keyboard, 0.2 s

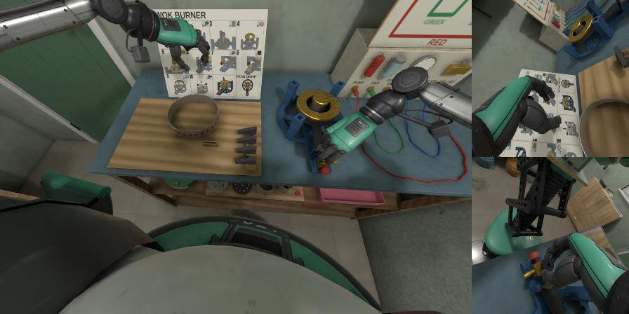R 275 425 224, -2 100 4, -83 1 -56, 21, tips 15 27 124, 24 63 125, 6 64 125, -10 43 55, -22 42 50. L -132 290 479, 5 94 35, -93 17 -33, 40, tips 15 -19 124, 24 -75 126, 6 -75 125, -10 -40 66, -22 -39 59. Base. Head 14 57. Camera 512, -2 88 47, 100 2 0

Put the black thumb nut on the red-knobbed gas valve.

R> f4 x15
